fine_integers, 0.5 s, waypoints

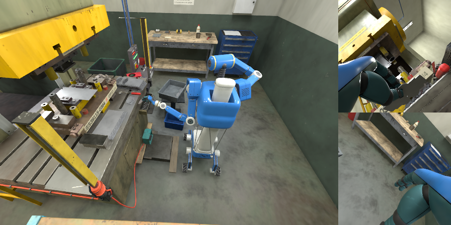R 562 -144 515, 0 0 -100, 100 0 0, 96, tips 15 -12 123, 21 106 124, 4 106 125. L 67 717 383, 11 92 -38, -9 -37 -93, 0, tips 16 -41 123, 21 -51 125, 6 -52 125. Base. Camera -1070 326 1336, 71 7 -70, 11 -99 0
56217,-14374,51454,-22217,-22201,48,9600,1502,-1201,12308,2122,10563,12425,404,10632,12533,6729,71740,38325,-19492,1595,-505,0,1594,-4133,12349,2127,-5114,12459,571,-5192,12496,0,0,0

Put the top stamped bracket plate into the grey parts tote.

56198,-14330,51482,-22220,-22208,36,9600,1500,-1198,12309,2123,10560,12426,403,10630,12534,25676,65161,36123,-23347,5107,-1736,0,1986,-7230,10683,1915,-3105,11345,508,-4064,11865,14,12,0
